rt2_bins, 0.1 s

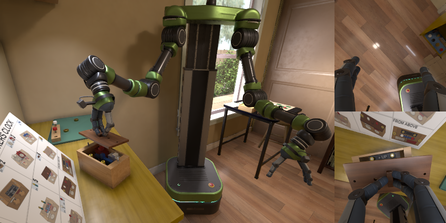R 623 -500 976, 10 -8 -99, -59 -81 0, 8, tips 0 -13 144, 12 12 146, -12 12 146. L 613 282 766, 22 -6 -97, -25 -97 0, 126, tips 0 75 145, 12 -74 147, -12 -74 147. Base. Camera 1159 -273 1258, -94 2 -34, 1 100 3

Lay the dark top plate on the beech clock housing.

0 130 130 124 131 133 131 255 128 128 128 128 128 128 128 128 128 128 128 128 128 128 128 0 128 128 128 128 128 128 128 128 128 128 128 128
